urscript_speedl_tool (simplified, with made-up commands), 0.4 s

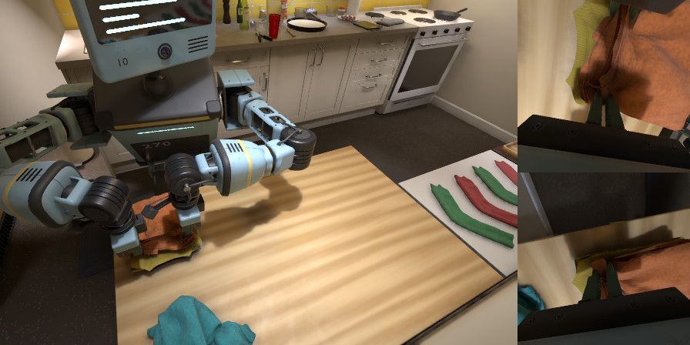R -289 597 350, -2 100 9, -44 -9 89, 11. L -173 596 410, -11 99 1, -43 -6 90, 8. Base. Camera 648, 3 68 73, 100 -4 0

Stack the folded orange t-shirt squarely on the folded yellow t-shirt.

right: speedl(in_tool([-0.001, -0.003, 0.004, 0.00, 0.00, -0.01]), a=5)
right: rq_move(196)
left: speedl(in_tool([0.000, -0.003, 0.003, 0.00, 0.00, -0.01]), a=5)
left: rq_move(209)
set_base([0.000, 0.000, 0.000])
